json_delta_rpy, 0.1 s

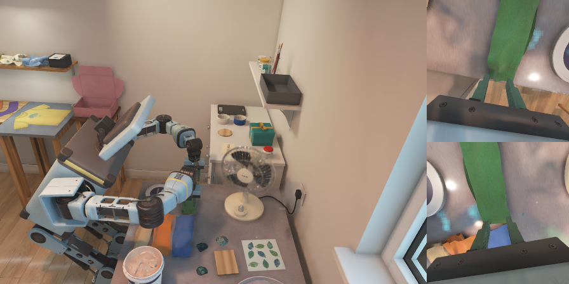R 537 8 57, 4 13 -99, 100 0 4, 35. L 540 227 50, 4 -13 -99, -100 1 -4, 36. Base. Camera 631 -1145 1129, 0 86 -52, 100 3 6

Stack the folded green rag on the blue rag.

{"right": {"position": {"x": 1.3, "y": 3.4, "z": -7.0}, "rotation": {"roll": -1.2, "pitch": 0.7, "yaw": -0.1}}, "left": {"position": {"x": 0.2, "y": -1.5, "z": -6.2}, "rotation": {"roll": 1.0, "pitch": 0.4, "yaw": 0.0}}}
